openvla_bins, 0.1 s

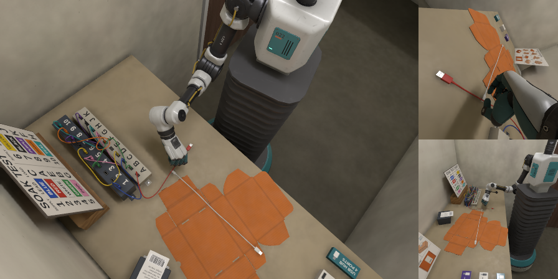R -143 89 1233, -27 61 74, 76 61 -23, 3, tips 18 34 106, 18 61 107, 6 43 74, -10 40 66, -21 39 60. Base. Camera 2041, 11 -40 -91

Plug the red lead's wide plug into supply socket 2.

133 123 130 139 135 122 9 128 128 128 128 128 128 128 128 128 128 128 128 128 128 128 128 128 128
